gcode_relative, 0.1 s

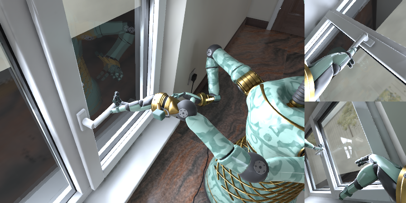R 317 -259 454, 80 57 -19, 60 -70 38, 81, tips 13 -10 103, 18 89 104, 3 90 105. L 587 -129 704, 64 -58 50, -41 30 86, 0, tips 54 -80 67, 19 -67 88, 4 -70 93. Camera 621 327 1065, -22 -71 -67, -97 25 4

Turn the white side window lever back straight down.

T1 G91 G1 X-0.1 Y0.3 Z0.5
T2 G91 G1 X1.3 Y-0.7 Z0.3
